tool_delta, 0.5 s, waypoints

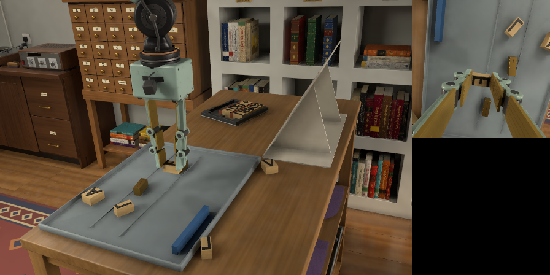R -114 435 865, -1 100 -2, -92 0 40, 41. Camera 533, -2 41 91, 100 6 0

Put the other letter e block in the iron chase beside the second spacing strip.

R347515494500498510496
